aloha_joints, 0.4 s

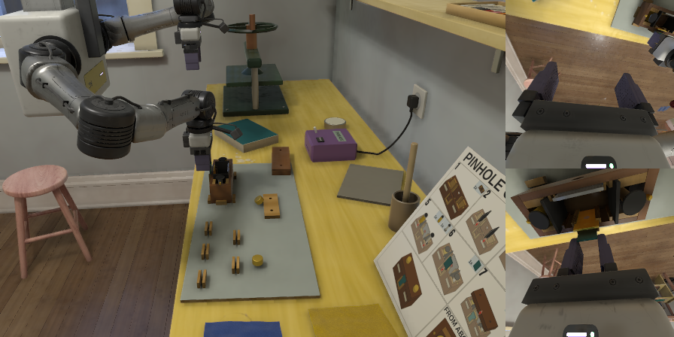R joints 77 58 -94 123 76 -81 69, 417 -250 92, 0 1 -100, -5 -100 -1, 27. L joints 99 17 -79 111 103 -99 97, 395 -10 322, 0 0 -100, 0 -100 0, 94. Torso joints 293. Base. Camera 507 -1302 607, 4 89 -46, 100 -6 -3
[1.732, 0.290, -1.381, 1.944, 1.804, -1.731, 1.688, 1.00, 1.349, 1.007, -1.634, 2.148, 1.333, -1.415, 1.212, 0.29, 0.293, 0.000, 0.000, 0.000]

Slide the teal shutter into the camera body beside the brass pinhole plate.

[1.732, 0.290, -1.381, 1.943, 1.804, -1.731, 1.687, 1.00, 1.331, 1.000, -1.643, 2.133, 1.319, -1.403, 1.207, 0.24, 0.293, 0.000, 0.000, 0.000]
